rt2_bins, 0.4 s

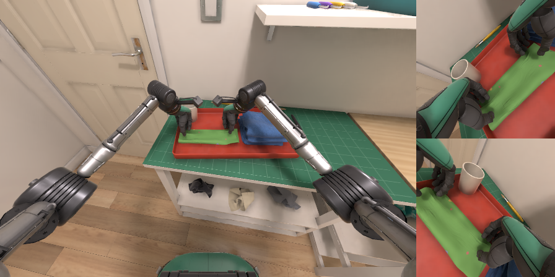R 618 -88 42, -16 0 -99, 95 26 -15, 28, tips 15 25 125, 21 68 126, 4 68 125, -13 68 122, -28 70 109. L 601 95 46, -18 0 -98, -96 22 17, 27, tips 15 -26 124, 21 -68 125, 4 -68 125, -13 -68 122, -27 -70 109. Base. Head 0 36. Camera 169 0 457, 68 0 -73, 0 -100 0

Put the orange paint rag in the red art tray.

0 122 128 158 128 117 128 175 128 128 128 128 129 128 128 128 128 128 129 128 128 129 128 123 128 157 128 117 128 176 128 129 128 128 127 128 128 127 128 128 128 128 128 126 128 128 128 128 128 128
